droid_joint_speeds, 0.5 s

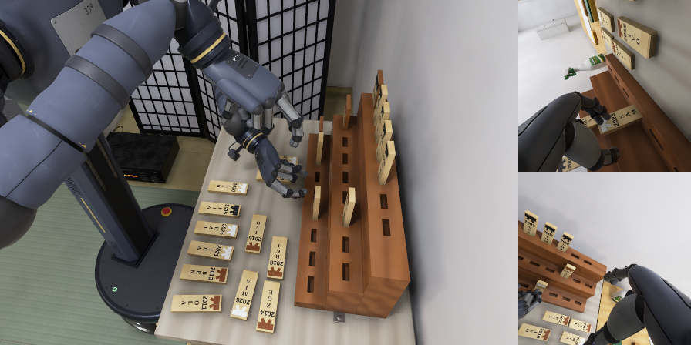R joints 90 37 -69 114 -118 98 -111, 540 -103 1205, 0 0 -100, 100 0 0, 96, tips 15 -12 123, 24 105 124, 6 106 125, -10 40 67, -21 39 59. L joints 21 25 -56 101 -22 -34 -19, 577 47 908, 90 19 -39, -21 98 0, 44, tips 15 -17 125, 24 -76 126, 6 -76 125, -10 -40 64, -21 -39 59. Torso joints 787. Base. Camera 708 -489 1585, -27 60 -76, 93 36 -5

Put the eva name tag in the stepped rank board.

[0.00, 0.00, 0.00, 0.00, 0.00, 0.00, 0.00, 0.00, 0.000, 0.000, 0.000, 0.000, 0.000, 0.000, 0.000, 0.000, 0.000, 0.000, 0.000, 0.000, 0.000, 0.000, 0.000, 0.35, 0.46, -0.19, 0.25, 1.19, -0.20, -0.05, 0.55, 0.000, 0.000, 0.000, 0.000, 0.000, 0.000, 0.000, 0.000, 0.000, 0.000, 0.000, 0.005, 0.000, 0.000, 0.000, 0.000, 0.000, 0.000, 0.000]
